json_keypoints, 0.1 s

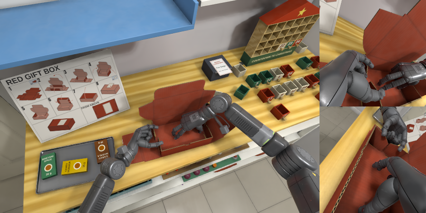R 529 -106 16, 1 2 -100, 1 100 2, 96, tips 15 -10 122, 24 106 124, 5 109 125, -10 40 66, -22 39 60. L 525 36 67, 2 -97 -26, -100 -3 4, 38, tips 18 -11 125, 17 -86 126, 6 -43 74, -10 -40 66, -21 -39 60. Base. Camera 188 117 795, 55 -14 -83, -22 -97 2
{"right": {"points": [528.7, -108.2, 135.9, 529.0, -164.2, 15.0, 529.8, -48.2, 16.9], "thumb": [15.5, -9.8, 122.4], "index": [23.9, 106.1, 124.2], "middle": [4.7, 108.7, 125.1], "ring": [-10.0, 40.1, 65.9], "little": [-21.6, 39.2, 59.6]}, "left": {"points": [523.3, 152.3, 97.7, 496.3, 35.5, 68.1, 554.6, 37.2, 65.8], "thumb": [18.5, -11.1, 125.0], "index": [17.0, -85.7, 125.7], "middle": [6.2, -43.4, 74.4], "ring": [-9.9, -40.4, 66.1], "little": [-21.4, -39.4, 59.7]}, "base": [0.0, 0.0, 0.000]}

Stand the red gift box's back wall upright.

{"right": {"points": [528.1, -106.4, 184.4, 527.2, -165.0, 64.8, 528.4, -49.0, 64.1], "thumb": [15.5, -9.8, 123.4], "index": [23.9, 106.1, 124.1], "middle": [4.3, 109.9, 126.4], "ring": [-10.1, 40.5, 65.8], "little": [-21.0, 39.3, 59.0]}, "left": {"points": [525.2, 152.3, 91.0, 504.1, 35.9, 60.4, 550.0, 37.2, 58.2], "thumb": [15.5, -20.1, 124.0], "index": [16.0, -72.7, 124.7], "middle": [6.2, -43.4, 71.4], "ring": [-9.9, -40.4, 63.1], "little": [-20.4, -39.4, 56.7]}, "base": [0.0, 0.1, 0.001]}
